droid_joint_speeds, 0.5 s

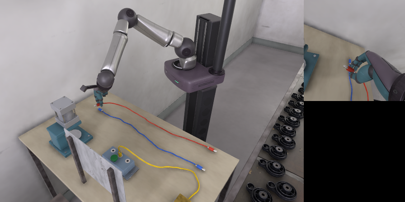R joints 24 61 52 91 98 -85 -37, 572 -25 135, 3 0 -100, 4 -100 1, 9, tips 15 33 124, 24 58 126, 7 56 125, -10 42 56, -22 42 51. Torso joints 765. Base. Camera 736 955 861, -35 -72 -60, -90 45 -1

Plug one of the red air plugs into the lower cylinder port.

[-0.21, 0.11, 0.01, -0.41, -0.16, 0.13, -0.59, 1.00, 0.000, 0.000, 0.000, 0.000, 0.000, 0.000, 0.000, 0.000, 0.000, 0.000, 0.000, 0.000, 0.000, 0.000, 0.000, 0.000, 0.000, 0.000, 0.000]
